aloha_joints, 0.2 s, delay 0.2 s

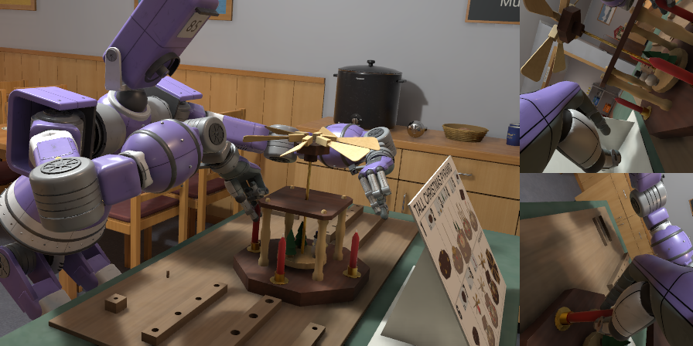R joints 116 45 -74 130 78 -56 -22, 442 4 122, 47 11 -88, -17 99 3, 2, tips 15 34 125, 16 59 126, 6 44 67, -10 42 60. L joints 105 41 -57 63 129 -65 -98, 671 146 135, 47 -46 -75, 17 88 -44, 13, tips 15 -27 124, 15 -66 126, 6 -44 74, -10 -40 66. Torso joints 317. Base. Camera 912 -962 485, -42 87 -25, 89 45 6
[1.835, 0.714, -0.992, 1.091, 2.258, -1.129, -1.716, 0.13, 0.015, -0.027, 0.124, 0.015, -0.066, 0.126, 0.006, -0.044, 0.074, -0.010, -0.040, 0.066, 2.023, 0.793, -1.293, 2.268, 1.368, -0.981, -0.384, 0.02, 0.015, 0.034, 0.125, 0.016, 0.059, 0.126, 0.006, 0.044, 0.067, -0.010, 0.042, 0.060, 0.317, 0.000, 0.000, 0.000]

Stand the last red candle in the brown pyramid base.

[1.835, 0.714, -0.992, 1.091, 2.258, -1.129, -1.716, 0.13, 0.016, -0.027, 0.124, 0.015, -0.066, 0.126, 0.006, -0.044, 0.074, -0.010, -0.040, 0.066, 1.999, 0.797, -1.306, 2.272, 1.337, -0.967, -0.386, 0.00, 0.016, 0.043, 0.123, 0.017, 0.051, 0.124, 0.006, 0.044, 0.068, -0.010, 0.041, 0.060, 0.317, 0.000, 0.000, 0.000]
